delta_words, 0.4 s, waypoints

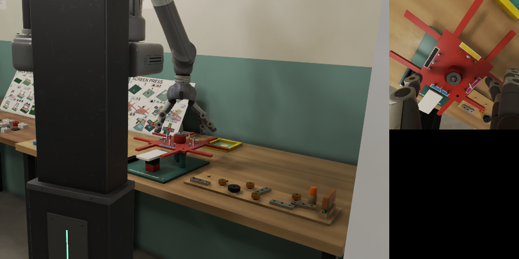R -38 330 1438, 0 100 0, 100 0 -2, 149, tips 0 -87 178, 30 118 163, 0 85 179, -30 124 157. Base. Camera 1267, 1 22 97, 100 -5 0

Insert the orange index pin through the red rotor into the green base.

R right 5 up 5 near 4 close 1t500502499i500507494m500497499r500500500 B500500500
